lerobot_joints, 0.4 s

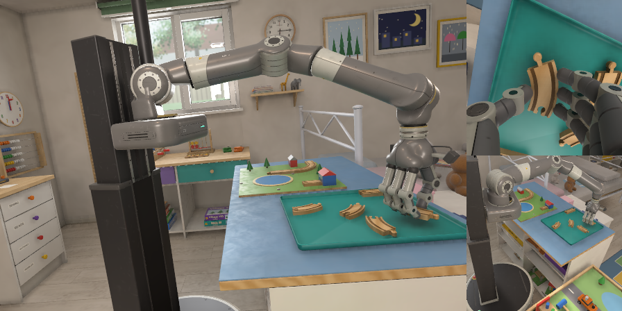R joints -24 79 -49 59 35 75 100, 771 22 828, 0 0 -100, -80 -60 0, 35, tips 0 -29 176, 30 26 178, 0 29 178, -30 26 178. Torso joints 825. Base. Camera 591 -783 1121, -34 92 -17, 94 33 -10
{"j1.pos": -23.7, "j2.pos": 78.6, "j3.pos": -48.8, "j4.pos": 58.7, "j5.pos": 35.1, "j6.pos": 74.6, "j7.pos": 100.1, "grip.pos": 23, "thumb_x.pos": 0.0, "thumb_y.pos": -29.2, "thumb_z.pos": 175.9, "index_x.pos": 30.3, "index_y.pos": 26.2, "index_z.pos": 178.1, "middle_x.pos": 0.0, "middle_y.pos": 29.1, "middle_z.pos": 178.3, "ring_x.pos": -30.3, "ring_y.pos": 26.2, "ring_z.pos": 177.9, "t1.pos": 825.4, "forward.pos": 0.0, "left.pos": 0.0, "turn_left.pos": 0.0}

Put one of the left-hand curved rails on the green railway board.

{"j1.pos": -31.3, "j2.pos": 65.8, "j3.pos": -45.2, "j4.pos": 74.4, "j5.pos": 29.2, "j6.pos": 69.8, "j7.pos": 79.8, "grip.pos": 13, "thumb_x.pos": 0.0, "thumb_y.pos": -18.3, "thumb_z.pos": 172.9, "index_x.pos": 30.3, "index_y.pos": 22.1, "index_z.pos": 177.3, "middle_x.pos": 0.0, "middle_y.pos": 23.0, "middle_z.pos": 177.2, "ring_x.pos": -30.3, "ring_y.pos": 22.1, "ring_z.pos": 176.8, "t1.pos": 825.7, "forward.pos": 0.0, "left.pos": 0.0, "turn_left.pos": 0.0}
